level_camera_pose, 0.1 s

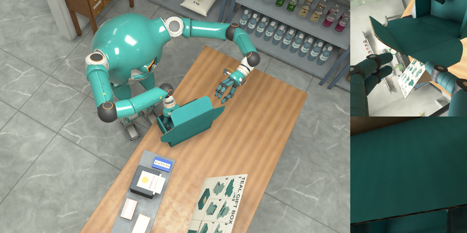R 65 1550 709, 24 88 -42, 93 -9 35, 40, tips 0 -29 145, 12 28 147, -12 28 147. L 270 1330 766, -62 36 -70, 46 89 5, 50, tips 0 35 145, 12 -32 146, -12 -34 146. Base. Camera 1572, 4 89 45, 100 -4 0
R516887427524588458593491535040t500500500i500500500m500500500 L568832441438536430546589505050t500500500i500500500m500500500 B500500500

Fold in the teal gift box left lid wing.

R516890427523588459594492534041t500499501i500501501m500499500 L571833443438536430546589506051i500498500m500499500
